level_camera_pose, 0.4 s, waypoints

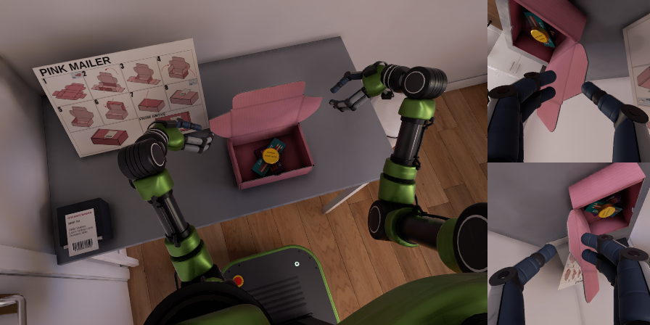R 304 810 509, -68 73 -2, -9 -11 -99, 32, tips 0 -25 146, 12 24 147, -12 24 147. L -71 813 386, 68 62 38, -63 24 73, 32, tips 0 25 145, 12 -24 147, -12 -24 147. Base. Camera 1770, 5 94 35, 100 -5 0
R576703377432573498491489401032t500500500i500500500m500500500 L482703346568562538437524573032t500500500i500500500m500500500 B500500500

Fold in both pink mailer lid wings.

L481707351560573533443511582032
